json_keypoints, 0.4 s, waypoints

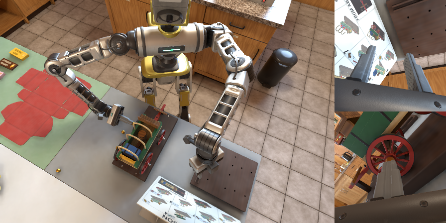R 289 -234 58, 57 82 -1, 66 -47 -59, 0. L 615 55 237, 24 10 -97, -38 92 0, 46. Base. Camera 725 -122 953, -47 9 -88, 14 99 2
{"right": {"points": [219.7, -331.9, 58.3, 281.9, -229.0, 63.4, 295.1, -238.3, 51.6]}, "left": {"points": [586.1, 42.8, 352.8, 602.3, 85.3, 237.1, 627.5, 24.8, 236.9]}, "base": [0.0, 0.0, 0.000]}

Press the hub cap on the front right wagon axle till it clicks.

{"right": {"points": [229.4, -318.7, 58.2, 291.5, -215.6, 63.3, 304.7, -225.0, 51.6]}, "left": {"points": [586.9, 43.8, 352.2, 603.0, 86.2, 236.3, 628.2, 25.6, 236.2]}}
